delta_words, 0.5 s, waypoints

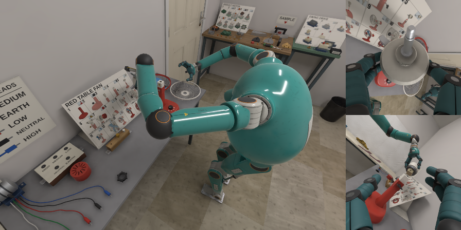R 92 572 964, -48 -28 -83, -44 -74 51, 89, tips 0 -54 146, 12 53 147, -12 53 147. L -163 500 757, -24 75 61, 19 -58 79, 74, tips 0 48 146, 12 -43 147, -12 -44 146. Base. Camera 796, 2 71 70, 100 -2 0

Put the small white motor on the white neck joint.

R right 0 tipaway 0 open 1t500500500i500500500m500500500 L right 7 up 44 away 36 tipaway 3 ccw 33 tipright 15 close 15t500470495i500524496m500525496 B500500500
